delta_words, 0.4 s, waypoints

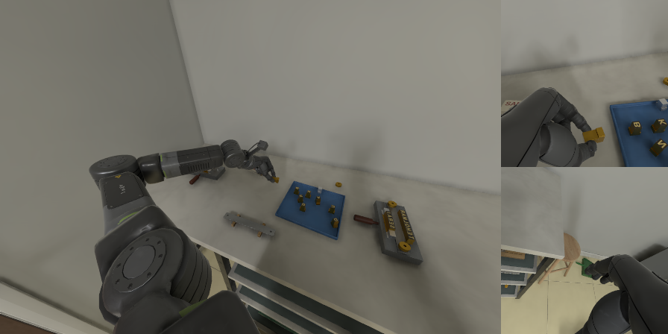R 458 263 -246, 0 100 0, 82 0 57, 96, tips 15 -12 123, 21 106 124, 4 106 125, -13 107 122, -28 104 102. L 63 427 532, 50 85 -17, -30 -1 -95, 2, tips 15 -34 124, 16 -58 125, 7 -45 63, -10 -42 56, -22 -42 52. Base. Head 56 32. Camera 504, -4 57 82, 100 7 0

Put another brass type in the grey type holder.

R right 0 tipaway 0 L left 4 away 4 tipaway 9 cw 8 tipleft 22 close 2t502486496i502513495m500500500r500500500l500500500 B500500500
